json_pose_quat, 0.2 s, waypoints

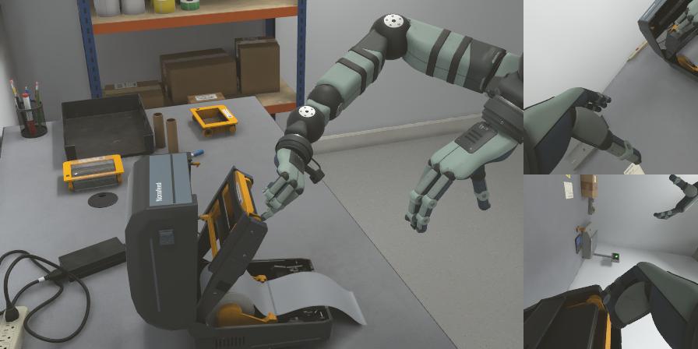R 623 -151 287, 76 24 -60, -5 95 31, 0, tips 18 37 67, 14 41 105, 5 37 63, -8 33 56. L 471 127 432, 0 0 -100, -100 0 0, 81, tips 13 10 103, 18 -89 104, 3 -89 105, -11 -90 102. Camera 878 685 844, -25 -84 -48, -96 29 -1
{"right": {"position": [0.623, -0.151, 0.287], "rotation": [0.417, 0.046, 0.894, 0.154], "gripper": 0.000, "thumb": [0.018, 0.037, 0.067], "index": [0.014, 0.041, 0.105], "middle": [0.005, 0.037, 0.063], "ring": [-0.008, 0.033, 0.056]}, "left": {"position": [0.471, 0.127, 0.432], "rotation": [0.000, 0.707, -0.707, -0.001], "gripper": 0.081, "thumb": [0.013, 0.010, 0.103], "index": [0.018, -0.089, 0.104], "middle": [0.003, -0.089, 0.105], "ring": [-0.011, -0.090, 0.102]}}

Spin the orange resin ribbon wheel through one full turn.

{"right": {"position": [0.627, -0.151, 0.282], "rotation": [0.417, 0.046, 0.895, 0.154], "middle": [0.005, 0.036, 0.063]}, "left": {"position": [0.471, 0.126, 0.431]}}
